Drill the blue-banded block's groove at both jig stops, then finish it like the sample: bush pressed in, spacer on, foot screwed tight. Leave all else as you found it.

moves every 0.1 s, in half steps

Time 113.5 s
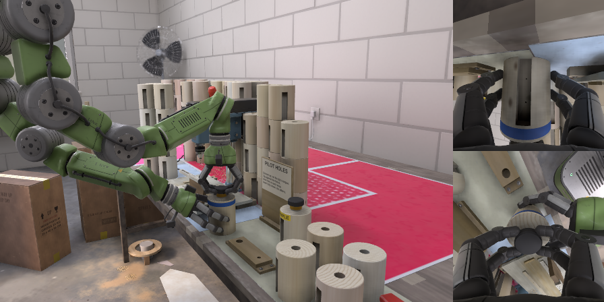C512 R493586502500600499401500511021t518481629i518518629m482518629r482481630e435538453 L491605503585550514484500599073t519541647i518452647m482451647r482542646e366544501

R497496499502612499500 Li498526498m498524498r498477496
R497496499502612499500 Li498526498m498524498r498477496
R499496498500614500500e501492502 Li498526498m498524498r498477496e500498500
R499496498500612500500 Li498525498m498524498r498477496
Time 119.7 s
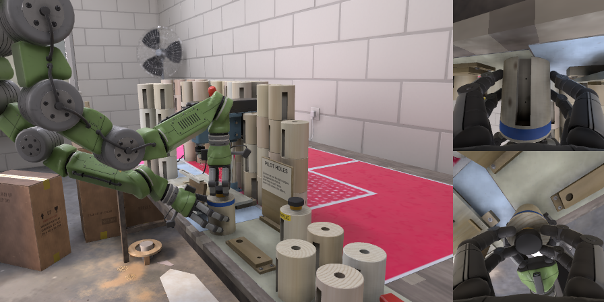C512 R493586502501600499493499400034t518475630i518525631m482525630r482475630e435540454 L491605503585550514484500599071t519540646i518453647m482452647r482541646e366545501

Li498558480m498557481r499447478
R498500501 Li498558480m498557481r499447478
Li498558480m498557481r499447478
Li499558480m498557481r499447478
Li499558480m499557481r499447478
Li499558480m499557481r499447478
Li499558480m499557481r499447478
R497498499500496500500t500505500i500495500m500495500r500504500 Li499558480m499557481r499447478
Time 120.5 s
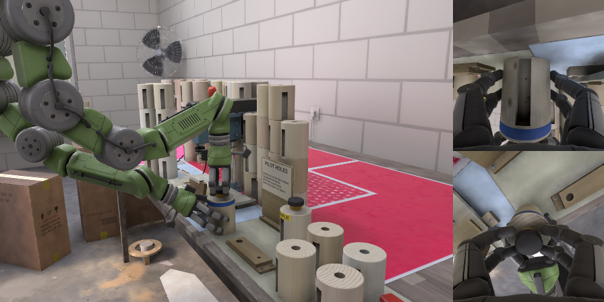C512 R493587502501600499492499400034t518475630i518525631m482525630r482475630e435540454 L491605503585550514484500599071t519540646i518453647m482452647r482541646e366545501

R497498499500490500500e505510504 Li499558480m499557481r499447478e500500500
R497498499500506500500i500495500r500504500 Li499558480m499557481r499447478
R498500501500538500500t500503500i500495500m500501500r500500501 Li499558480m499557481r499447478
R497500499500572500500t500497500i500498500m500501500r500499500 Li499558480m499557481r499447478
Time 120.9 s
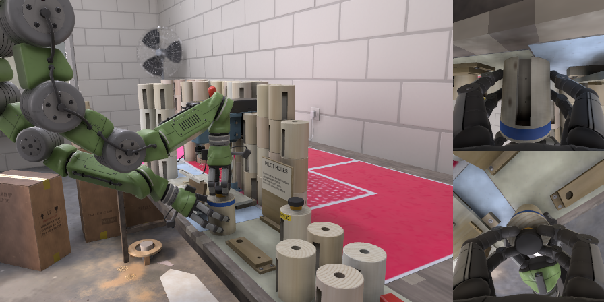C512 R493587502500600499483499401024t518480630i518520631m482522631r482479630e435541454 L491605503585550514484500599071t519540646i518453647m482452647r482541646e366544501

R497498499500596500500t500504497i500490495m500489495r500510495 Li499558480m499557481r499447478
R497498499502610499500t500511493i500481488m500478488r500521488e500494500 Li499558480m499557481r499447478
R498498501502614499500t501517490i500475482m500472482r500527483 Li499558480m499557481r499447478
R498496501500614500500t501514493i500477485m500474484 Li499558480m499557481r499447478
